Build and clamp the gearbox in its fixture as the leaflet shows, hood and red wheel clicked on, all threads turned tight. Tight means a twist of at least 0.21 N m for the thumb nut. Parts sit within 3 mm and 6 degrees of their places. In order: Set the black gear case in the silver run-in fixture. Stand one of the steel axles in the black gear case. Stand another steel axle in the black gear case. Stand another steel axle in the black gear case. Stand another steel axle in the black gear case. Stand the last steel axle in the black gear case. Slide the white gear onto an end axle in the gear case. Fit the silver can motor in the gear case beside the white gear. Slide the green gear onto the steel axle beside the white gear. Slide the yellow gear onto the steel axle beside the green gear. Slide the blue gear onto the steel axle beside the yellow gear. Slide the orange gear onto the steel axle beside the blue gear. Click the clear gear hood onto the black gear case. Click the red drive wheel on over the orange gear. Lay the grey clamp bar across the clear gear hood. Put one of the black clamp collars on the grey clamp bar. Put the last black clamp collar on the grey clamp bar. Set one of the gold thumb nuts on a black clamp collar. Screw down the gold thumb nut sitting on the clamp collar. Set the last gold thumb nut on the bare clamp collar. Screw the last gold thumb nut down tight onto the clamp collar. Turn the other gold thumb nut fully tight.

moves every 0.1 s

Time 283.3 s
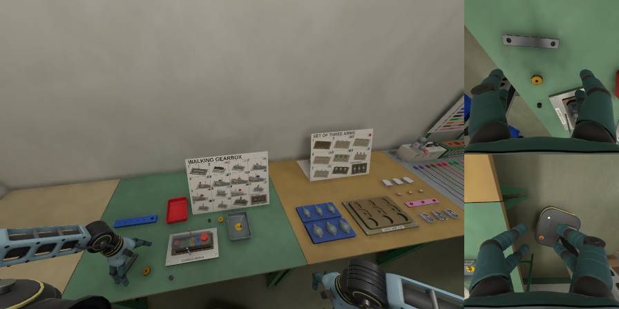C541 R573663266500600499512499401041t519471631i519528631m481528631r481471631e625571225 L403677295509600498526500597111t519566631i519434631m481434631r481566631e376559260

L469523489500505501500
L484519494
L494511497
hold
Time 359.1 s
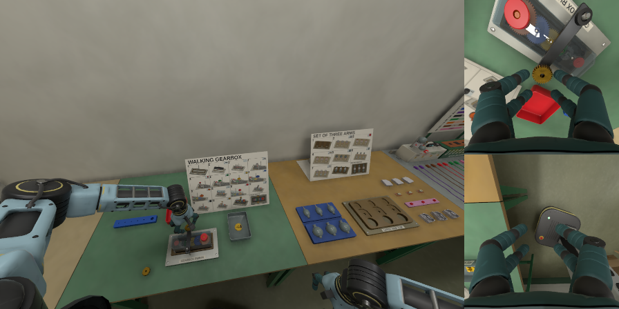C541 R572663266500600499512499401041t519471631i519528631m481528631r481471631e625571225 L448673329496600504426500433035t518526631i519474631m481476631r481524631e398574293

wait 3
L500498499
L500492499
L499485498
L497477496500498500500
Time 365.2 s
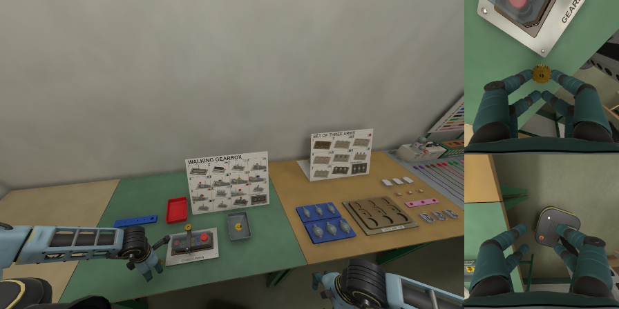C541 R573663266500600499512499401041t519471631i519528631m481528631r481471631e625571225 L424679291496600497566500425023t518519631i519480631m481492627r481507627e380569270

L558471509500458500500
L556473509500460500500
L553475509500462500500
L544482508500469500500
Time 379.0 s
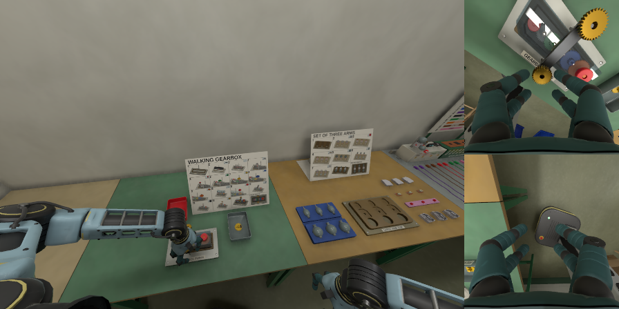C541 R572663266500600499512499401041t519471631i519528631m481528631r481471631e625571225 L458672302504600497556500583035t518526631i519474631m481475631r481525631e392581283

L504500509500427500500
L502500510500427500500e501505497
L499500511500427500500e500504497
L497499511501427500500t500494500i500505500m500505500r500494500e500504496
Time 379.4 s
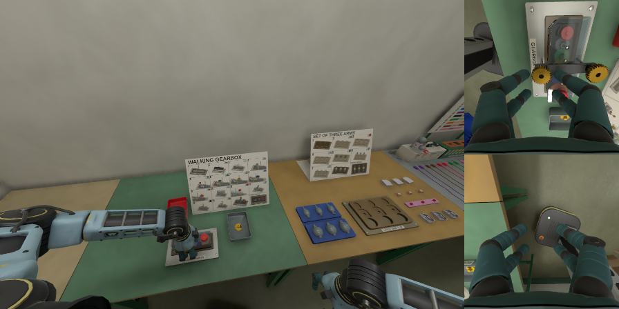C541 R572664266500600499512499401041t519471631i519528631m481528631r481471631e625571225 L459672306505600500488500599035t518526631i519474631m481475631r481525631e392583282

L495500509501427500500t500490500r500490500e499505495
L493499508501427500500t500495500i500505500m500505500r500495500
L492500506501431500500t500495500i500505500m500505500r500495500
L492499504501438500500t500500499i500501500m500505500r500497500
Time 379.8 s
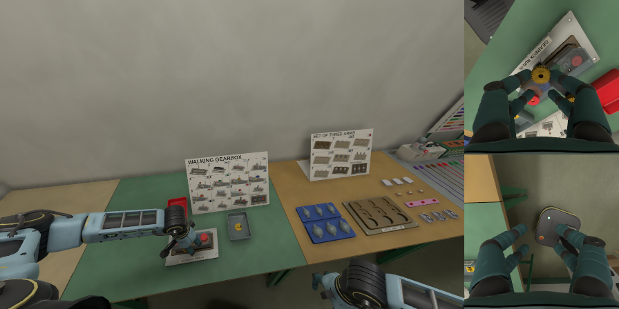C541 R572664266500600499512499401041t519471631i519528631m481528631r481471631e625571225 L456672309502600505415500552025t518519632i519478632m481481631r481518631e391585280

L494500502500456500500t500488496i500518494m500516494r500484494
L497500501500477500500t500478490i500533484m500529485r500470484
L501500499500508500500t500473486i500539477m500532479r500467478
L505499497500534500500t500476488i500535480m500520487r500480487
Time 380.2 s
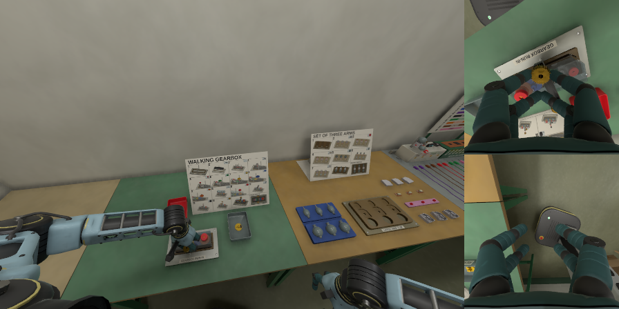C541 R573664266500600499512499401041t519471631i519528631m481528631r481471631e625571225 L455672310501600505404500529021t518517630i519480631m481494626r481504626e391586279

L507499495500554500500t500479490i500532483m500516490r500484490
L508499493500565500500t500481491i500531484m500515491r500485491e502494508
L507499491500571500500t500481492i500530485m500514492r500486492e502492509
L505499489500573500500
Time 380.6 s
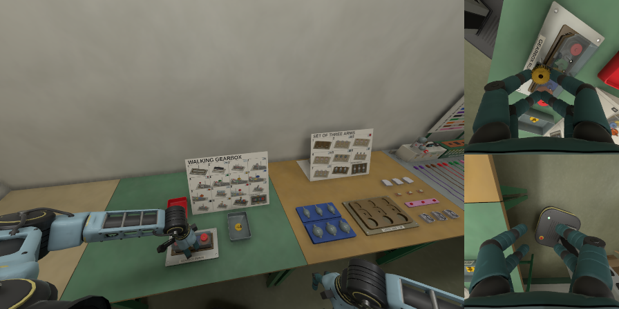C541 R572664266500600499512499401041t519471631i519528631m481528631r481471631e625571225 L458672307504600503451500587021t518518630i519480631m481494626r481505626e392584281

L503499488500573500500
L501499487500573500500
L498499487499574500500
L496499488499574500500
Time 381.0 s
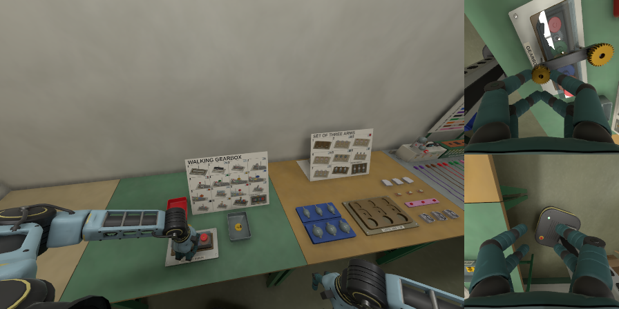C541 R572664266500600499512499401041t519471631i519528631m481528631r481471631e625571225 L458672304505600499531500595021t518518630i519480631m481494626r481505626e392582282

L494499489499574500500t500481492i500529486m500513492r500487492
L492499490500573500500e500491506
L490499492500573500500m500513493
L488499494500573500500
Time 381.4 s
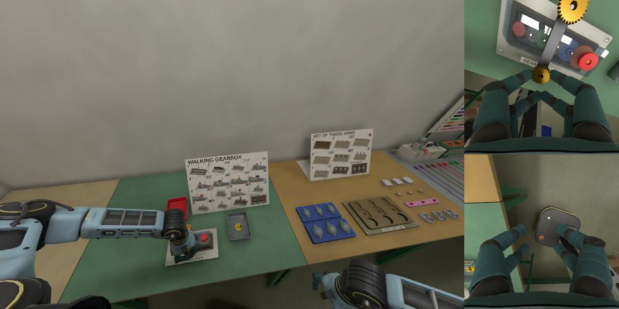C541 R572664266500600499512499401041t519471631i519528631m481528631r481471631e625571225 L456672301502600496591500541021t518518630i519480631m481494626r481505626e391580284

L487499496500573500500
L487499499500573500500
L487499501500573500500
L488499504500574501500
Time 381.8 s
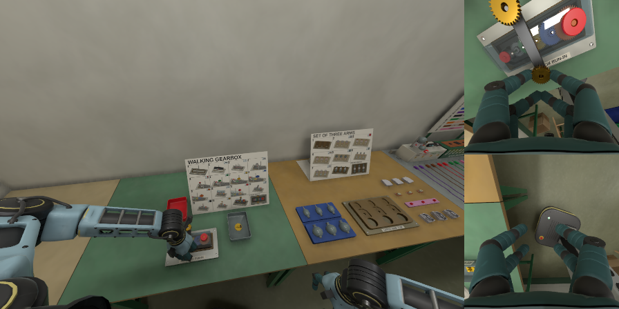C541 R572664266500600499512499401041t519471631i519528631m481528631r481471631e625571225 L453672301498600495592500461021t518518630i519480631m481494626r481505626e391577284

L489499506500574501500e502491507
L490499508500574501500e503491508
L492499509500573500500e504491508
L494499510500573500500
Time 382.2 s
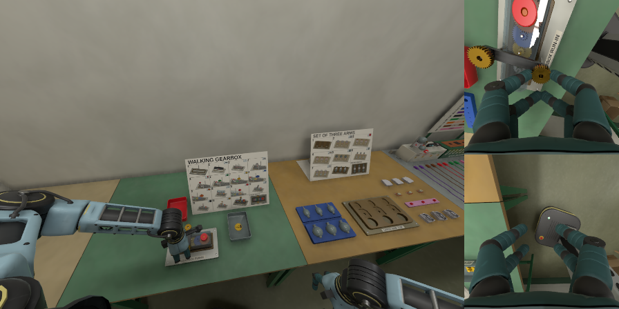C541 R572664266500600499512499401041t519471631i519528631m481528631r481471631e625571225 L450672303495600498543500410021t519518630i519480631m481494626r481505626e392575287

L497499511500573500500
L499499511500573500500
L502499511500573500500
L504499510500573500500
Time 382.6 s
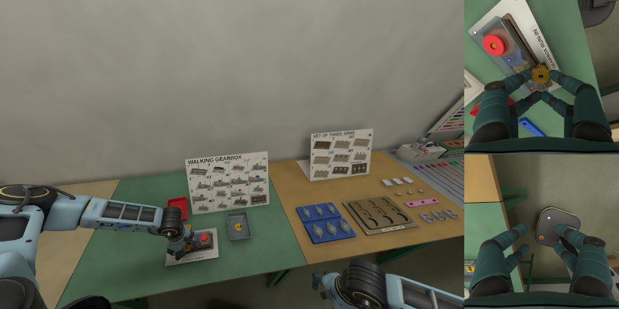C541 R572664266500600499512499401041t519471631i519528631m481528631r481471631e625571225 L450672307495600502453500411021t519518630i519480631m481494626r481505626e393573289

L506499509500569500500
L506499507500562500500e507492510
L505499504500543500500
hold
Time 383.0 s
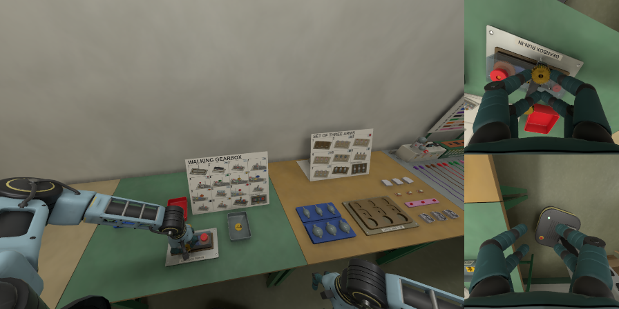C541 R572664266500600499512499401041t519471631i519528631m481528631r481471631e625571225 L452672309497600505410500456021t519518630i519480631m481494626r481505626e395571291

hold
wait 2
L499499500500500500500
hold
hold
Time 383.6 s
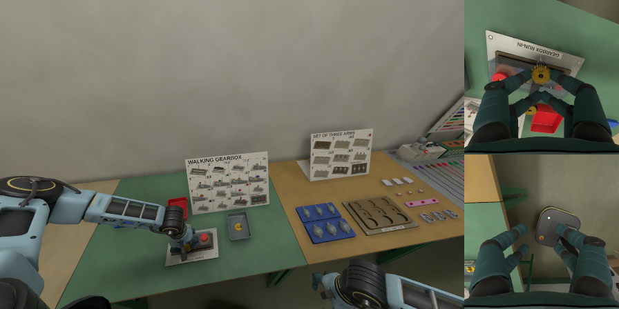C541 R572664266500600499512499401041t519471631i519528631m481528631r481471631e625571225 L452672309498600505408500461021t519518630i519480631m481494626r481505626e395570292

hold
L500499500500501500500t500490497i500516494m500507496r500493496
L499499500500498500500t499500500i500501500m500501500r500501500
L497499498500482500500t500502500i500498500m500498500r500502500
L495500496500462500500t500504500i500496500m500496500r500504500
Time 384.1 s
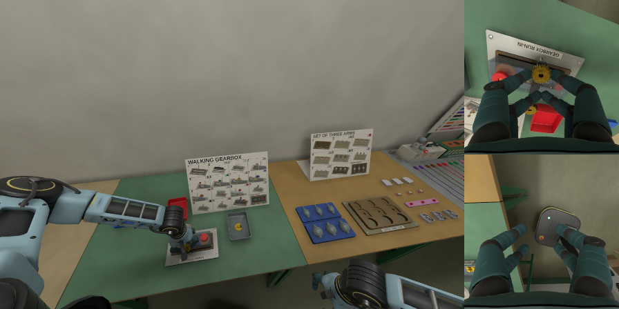C541 R572664266500600499512499401041t519471631i519528631m481528631r481471631e625571225 L452672309498600505410500457025t518520631i519478631m481493627r481507627e395570292

L493500494500444500500t500506500i500494500m500489502r500511502
L493500492501434500500t500507500m500487503r500514503
L494499490501429500500t500503500i500499499m500488503r500513503
L496499488501428500500m500491502r500510502
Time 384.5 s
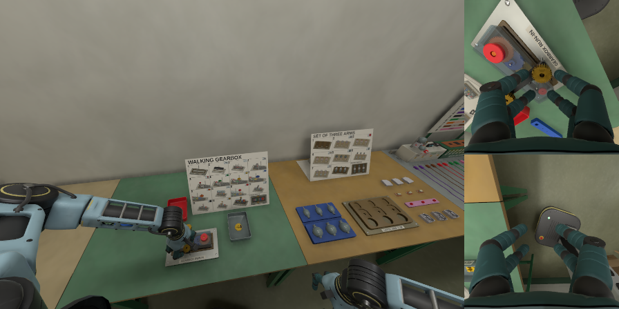C541 R573664266500600499512499401041t519471631i519528631m481528631r481471631e625571225 L450672307495600503447500415036t518526631i519473631m481482629r481517629e393573289

L498499488500427500500i500501500m500494502r500506502
L500500488500427500500e498504496
L503500488500427500500r500502501e499506496
L505500489500427500500e499506496
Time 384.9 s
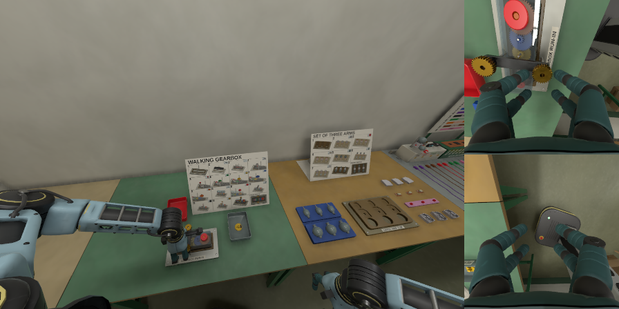C541 R573664266500600499512499401041t519471631i519528631m481528631r481471631e625571225 L450672304495600498536500407035t518526631i519474631m481475631r481525631e392574287

L507500490500426500500e499507495
L508500492501426500500
L509500494501426500500
L510500496501427500500
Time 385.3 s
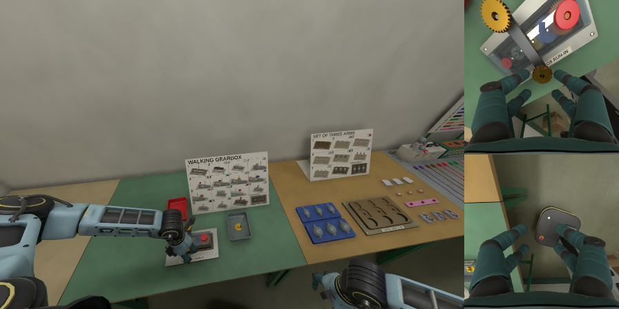C541 R573664266500600499512499401041t519471631i519528631m481528631r481471631e625571225 L452672301498600495593500464035t518526631i519474631m481475631r481525631e391577285

L511499499500427500500
L511499501500427500500
L510500503500427500500
L509500504500426500500e501507498
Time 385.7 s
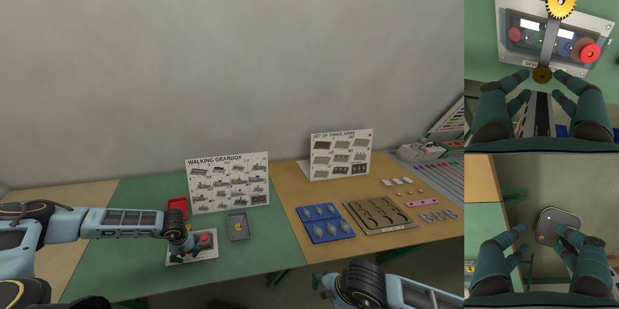C541 R572664266500600499512499401041t519471631i519528631m481528631r481471631e625571225 L456672301502600495590501544035t518526631i519474631m481475631r481525631e392580283

L508500506501426500500e501505499
L506500508501426500500
L504499509501427500500
L502500510500427500500
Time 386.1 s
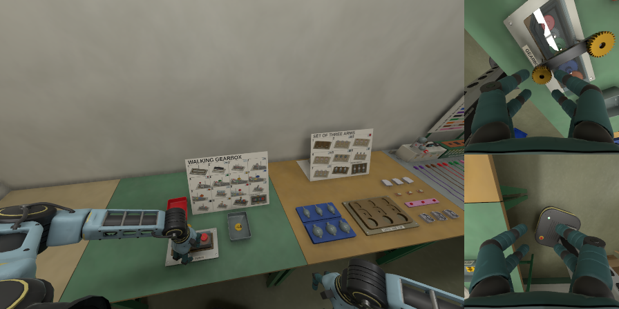C541 R573664266500600499512499401041t519471631i519528631m481528631r481471631e625571225 L458672303504600498538500592035t518526631i519474631m481475631r481525631e392582283

L499500510500427500500
L497500510500427500500t500495500i500506500m500505500r500495500
L495499509501426500500t500490500i500510500
L493499508501427500500t500493500i500505500m500505500r500495500e499504495
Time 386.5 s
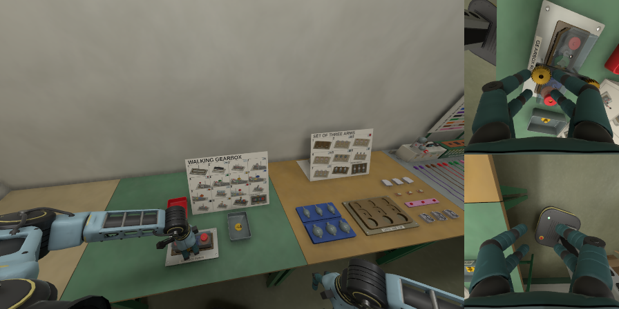C541 R573664266500600499512499401041t519471631i519528631m481528631r481471631e625571225 L458672307504600502449500586027t518521631i519478631m481478631r481522631e392584280

L492499506501431500500t500498500i500500499m500505500r500495500
L492500505501438500500t500502500i500500499m500505500r500495500
L494500502500456500500t500494498i500511497m500508497r500492498
L497500501500477500500t500481492i500529488m500524488r500477489
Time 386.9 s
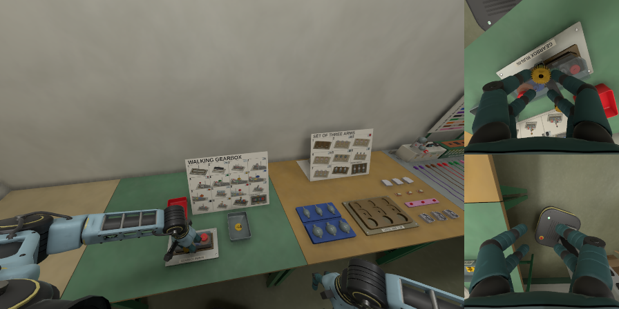C541 R573664266500600499512499401041t519471631i519528631m481528631r481471631e625571225 L456672309501600505405499532025t518520631i519478631m481484631r481516631e391585279

L501500499500508500500t500472486i500542476m500536477r500465477
L504499497500534500500t500472485i500542474m500530479r500470479
L507499495500554500500t500474487i500540476m500522485r500478485
L507499493500565500500t500476489i500538478m500520487r500479487
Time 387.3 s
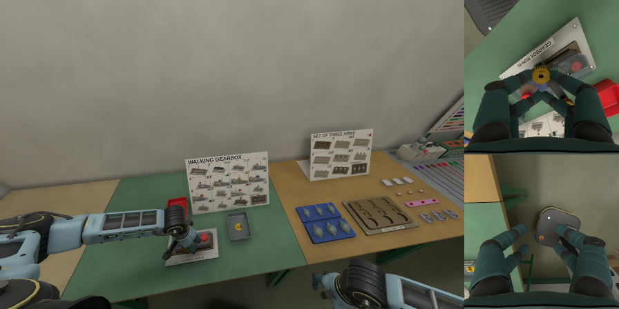C541 R573664266500600499512499401041t519471631i519528631m481528631r481471631e625571225 L457672309502600504415500553021t518518630i519480631m481495626r481505626e391585279

L507499491500571500500i500537479m500519488r500480487e502494508
L505499489500573500500t500477490r500481488e501492508
L503499488500574500500i500536480m500518489e501492508
L501499488500573500500t500478490r500482489e501492507
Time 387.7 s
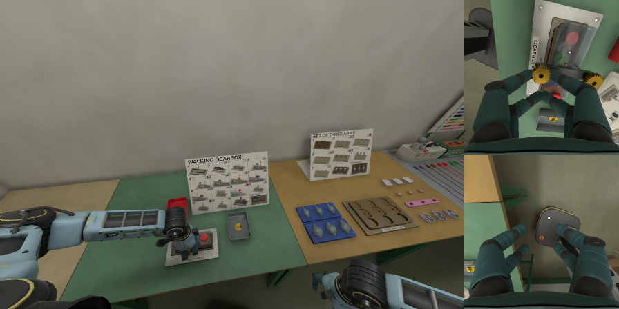C541 R572664266500600499512499401041t519471631i519528631m481528631r481471631e625571225 L458672306505600502470500595021t518518630i519480631m481495626r481506626e392583281

L498499488500573500500i500535481m500517489
L496499488500573500500
L493499489500574500500
L492499490499574500500
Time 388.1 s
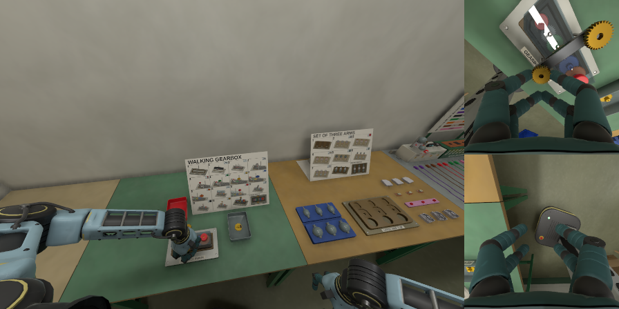C541 R572664266500600499512499401041t519471631i519528631m481528631r481471631e625571225 L458672303504600498549500587021t518518630i519480631m481495626r481506626e392581283

L490499492499574500500
L489499494500573500500
L488499497500573500500e500491505
L487499499500573500500e500491505
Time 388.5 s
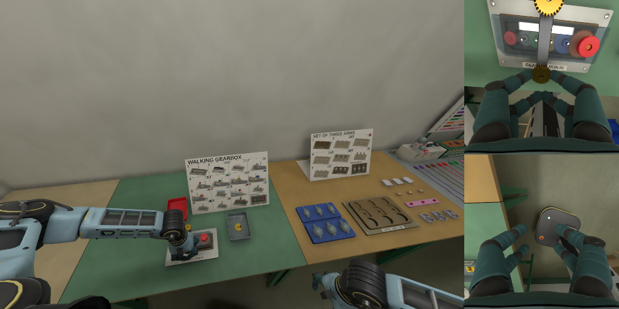C541 R572664266500600499512499401041t519471631i519528631m481528631r481471631e625571225 L455672300501600495599500512021t518518630i519481631m481495626r481506626e391579284

L488499501500573500500e501491506
L488499503500574500500e501492505
L489499506500574500500e502492506
L491499508500574500500
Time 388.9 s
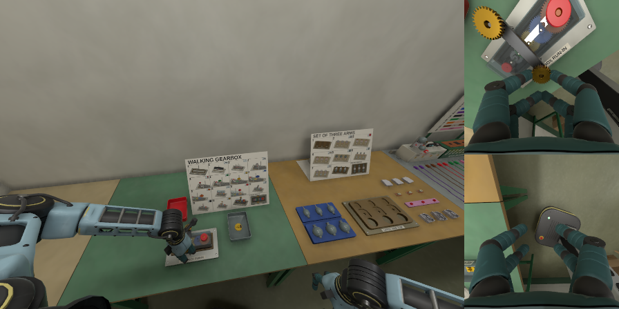C541 R572664266500600499512499401041t519471631i519528631m481528631r481471631e625571225 L451672301497600496576500435021t518518630i519481631m481495626r481506626e391576286

L493499509500573500500
L495499510500573500500
L497499511500573500500
L499500511500573500500
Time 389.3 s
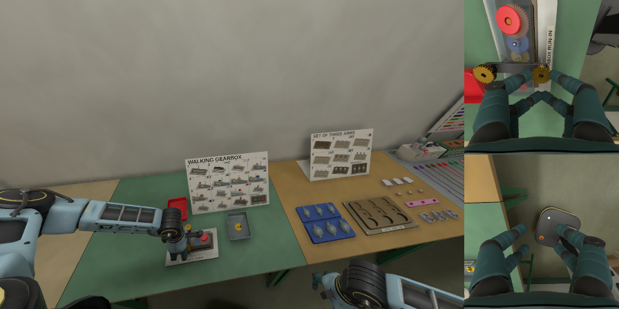C541 R572664266500600499512499401041t519471631i519528631m481528631r481471631e625571225 L450672304495600499514500401021t518518630i519480631m481495626r481506626e392574287

L502499510500573500500e506493509
L504499510500573500500e507491511
L506499508500569500500
L506499506500562500500
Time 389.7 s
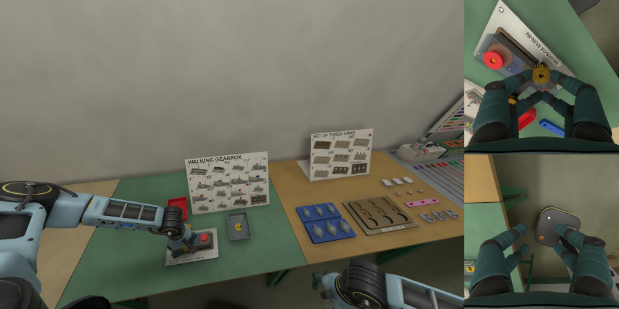C541 R572664266500600499512499401041t519471631i519528631m481528631r481471631e625571225 L451672308496600503437500422021t518518630i519480631m481495626r481506626e394571290

L504499504500543500500
Lt500479491m500517490r500483490
L500499500500509500500
hold
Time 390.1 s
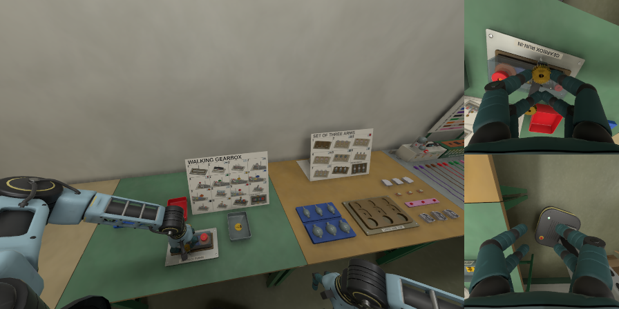C541 R572663266500600499512499401041t519471631i519528631m481528631r481471631e625571225 L452672309498600505409500459021t519518630i519480631m481495626r481506626e395570292

hold
hold
L499499500500501500500t500481492i500531484m500515491r500485491
L499499499500499500500t500491497i500515494m500507496r500493496
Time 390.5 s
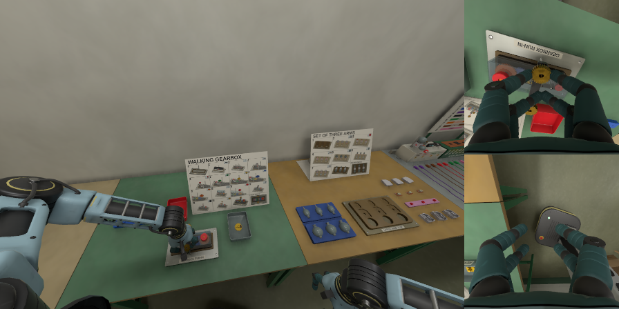C541 R572663266500600499512499401041t519471631i519528631m481528631r481471631e625571225 L452672309498600505408500461021t519518630i519480631m481495626r481506626e395570292

L497499498500482500500t500501500i500499500m500499500r500501500
L495499496500462500500t500503500i500498500m500497500r500502500
L493500494500444500500t500504500i500496500m500496500r500504500
L493500491500434500500t500506500i500495500m500488502r500511502
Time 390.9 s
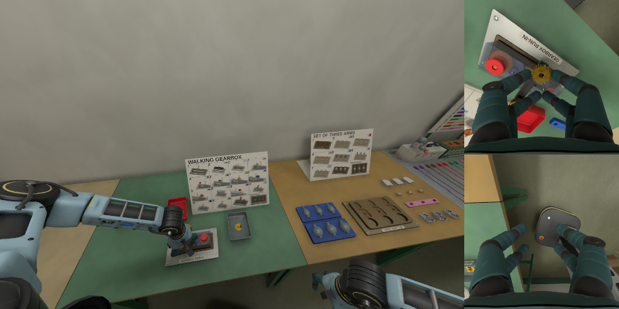C541 R573663266500600499512499401041t519471631i519528631m481528631r481471631e625571225 L451672308496600504432500427029t519522630i519477631m481491626r481509627e394571290

L494500490500430500500t500506501i500495500m500486504r500514504
L496499489500428500500t500502501i500499500m500487504r500513504
L498499488501427500500m500491503e497505494
L501500488501427500500t500499500i500501500r500505501
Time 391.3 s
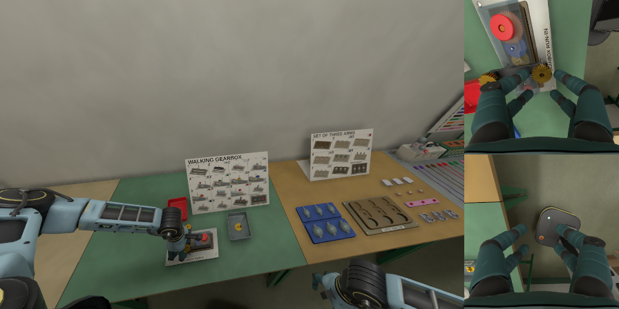C541 R573663266500600499512499401041t519471631i519528631m481528631r481471631e625571225 L450672305495600500506500400035t519526631i519474631m481477630r481523631e392574287

L503500488500427500500m500497501
L505500489500427500500r500502500
L507500490500427500500m500498500
L508500492500426500500
